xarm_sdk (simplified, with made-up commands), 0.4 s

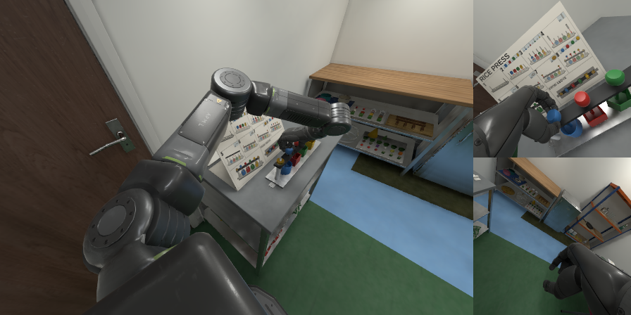R 474 -370 359, 0 0 -100, 100 0 0, 12, tips 14 28 125, 15 66 126, 6 43 74, -10 41 66, -22 39 60. L 539 311 134, 2 6 -100, 13 -99 -6, 19, tips 15 -31 123, 24 -64 125, 6 -65 124, -10 -43 56, -22 -42 51. Base. Head 50 41. Camera 78 64 560, 44 58 -68, 77 -64 -5
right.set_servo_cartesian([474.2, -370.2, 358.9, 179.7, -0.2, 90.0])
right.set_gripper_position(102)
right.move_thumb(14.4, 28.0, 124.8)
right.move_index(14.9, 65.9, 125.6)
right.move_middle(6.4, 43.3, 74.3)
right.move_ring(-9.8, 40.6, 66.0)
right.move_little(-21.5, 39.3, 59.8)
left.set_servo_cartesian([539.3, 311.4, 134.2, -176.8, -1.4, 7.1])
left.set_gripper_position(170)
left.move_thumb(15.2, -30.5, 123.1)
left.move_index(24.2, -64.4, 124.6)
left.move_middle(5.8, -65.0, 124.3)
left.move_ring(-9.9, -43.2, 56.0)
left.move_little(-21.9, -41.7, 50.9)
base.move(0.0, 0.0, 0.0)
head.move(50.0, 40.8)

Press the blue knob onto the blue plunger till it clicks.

right.set_servo_cartesian([474.4, -370.2, 358.7, 179.7, -0.2, 90.0])
right.move_thumb(14.5, 27.9, 124.8)
right.move_index(14.8, 65.7, 125.6)
right.move_middle(6.3, 43.3, 74.1)
right.move_ring(-9.9, 40.6, 66.0)
right.move_little(-21.0, 39.1, 59.1)
left.set_servo_cartesian([538.7, 313.3, 133.3, -176.8, -1.4, 7.2])
left.set_gripper_position(40)
left.move_thumb(18.2, -55.4, 113.2)
left.move_index(21.5, -49.0, 119.2)
left.move_middle(5.7, -51.5, 118.8)
left.move_ring(-10.0, -43.0, 55.8)
left.move_little(-21.5, -41.7, 50.8)
head.move(49.9, 40.8)
